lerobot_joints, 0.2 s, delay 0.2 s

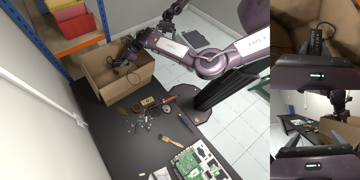R joints 52 53 -103 79 11 62 -137, 444 -113 977, 0 100 -7, 99 1 14, 110. L joints 53 22 -66 65 -35 -56 -74, 689 142 944, 58 19 -79, 29 -96 -1, 45. Torso joints 872. Camera 509 639 1530, 9 -47 -88, -98 -19 0
{"right_j1.pos": 51.7, "right_j2.pos": 53.2, "right_j3.pos": -102.8, "right_j4.pos": 78.7, "right_j5.pos": 10.8, "right_j6.pos": 61.5, "right_j7.pos": -137.3, "right_grip.pos": 100, "left_j1.pos": 52.7, "left_j2.pos": 21.6, "left_j3.pos": -66.3, "left_j4.pos": 64.7, "left_j5.pos": -35.1, "left_j6.pos": -56.4, "left_j7.pos": -73.8, "left_grip.pos": 41, "t1.pos": 872.0}

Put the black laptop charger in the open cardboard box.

{"right_j1.pos": 51.7, "right_j2.pos": 53.2, "right_j3.pos": -102.8, "right_j4.pos": 78.7, "right_j5.pos": 10.9, "right_j6.pos": 61.6, "right_j7.pos": -137.3, "right_grip.pos": 100, "left_j1.pos": 52.0, "left_j2.pos": 14.4, "left_j3.pos": -71.3, "left_j4.pos": 45.8, "left_j5.pos": -29.8, "left_j6.pos": -41.5, "left_j7.pos": -81.8, "left_grip.pos": 32, "t1.pos": 872.0}
